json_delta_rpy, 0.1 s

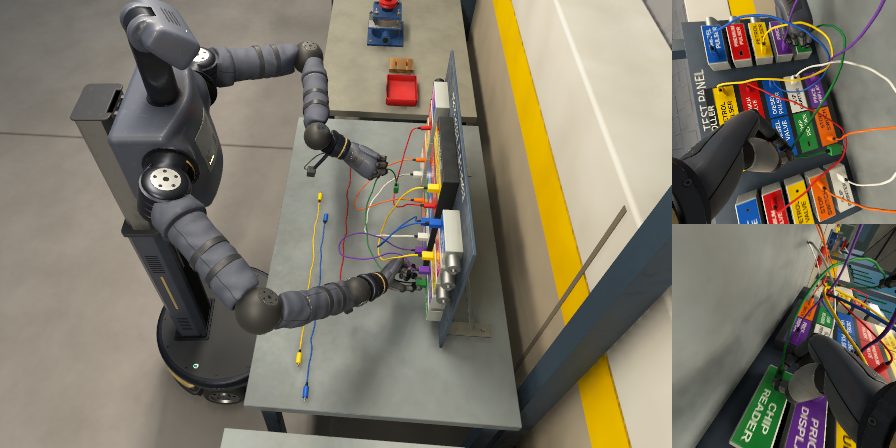R 661 -224 75, 90 -7 -44, 5 100 -6, 4, tips 17 34 124, 16 61 126, 6 45 63, -10 43 56, -22 42 51. L 577 57 226, 69 44 -57, -54 84 0, 0, tips 16 -41 125, 17 -51 125, 7 -45 63, -10 -43 56, -22 -42 51. Base. Camera 435 -960 1260, 0 62 -78, 100 -1 0

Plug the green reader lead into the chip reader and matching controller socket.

{"right": {"grip": 0.00}, "left": {"position": {"x": -3.1, "y": 1.1, "z": 2.0}, "rotation": {"roll": 0.0, "pitch": 0.0, "yaw": 0.5}}}
